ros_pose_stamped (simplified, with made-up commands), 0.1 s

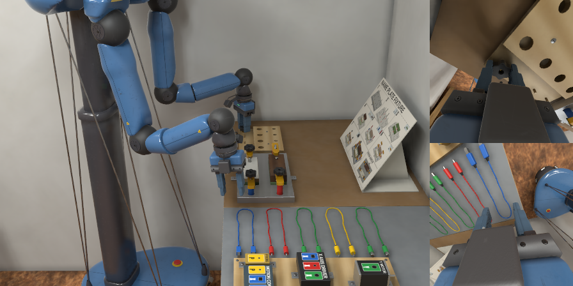R 476 -330 139, 13 -4 -99, -99 -2 -13, 47. L 350 358 28, 0 0 -100, 69 -72 1, 35. Base. Camera 830 -1653 964, -26 86 -44, 96 28 -3
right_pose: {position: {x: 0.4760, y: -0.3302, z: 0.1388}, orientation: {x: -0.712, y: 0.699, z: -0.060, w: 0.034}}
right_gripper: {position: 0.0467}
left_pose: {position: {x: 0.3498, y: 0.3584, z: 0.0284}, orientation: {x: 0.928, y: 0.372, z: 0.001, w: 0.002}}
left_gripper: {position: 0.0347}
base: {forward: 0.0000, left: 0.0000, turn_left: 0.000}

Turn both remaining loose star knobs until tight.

right_pose: {position: {x: 0.4759, y: -0.3266, z: 0.1385}, orientation: {x: -0.730, y: 0.680, z: -0.059, w: 0.031}}
left_pose: {position: {x: 0.3500, y: 0.3584, z: 0.0341}, orientation: {x: 0.928, y: 0.373, z: 0.001, w: 0.003}}
left_gripper: {position: 0.0227}
base: {forward: 0.0001, left: -0.0001, turn_left: 0.000}
